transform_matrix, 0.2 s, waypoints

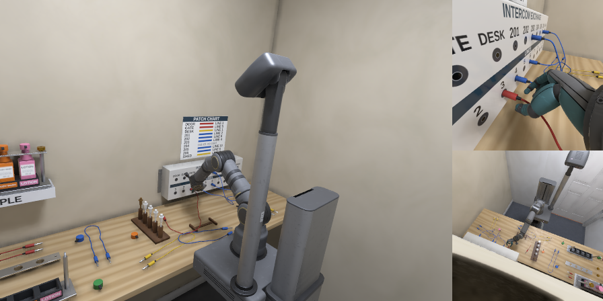R 650 -186 107, 65 -2 -76, -2 -100 0, 16, tips 13 20 104, 13 60 105, 6 36 62. Base. Camera -471 730 777, 68 -69 -26, -68 -72 11
matrix: 0.763 -0.024 0.645 0.650 -0.016 -1.000 -0.018 -0.186 0.646 0.003 -0.764 0.107; gripper: 0.016; thumb: 0.013 0.020 0.104; index: 0.013 0.060 0.105; middle: 0.006 0.036 0.062
base: 0.000 0.000 0.000

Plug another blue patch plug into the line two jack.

matrix: 0.765 -0.099 0.636 0.612 -0.096 -0.995 -0.039 -0.182 0.637 -0.031 -0.771 0.121
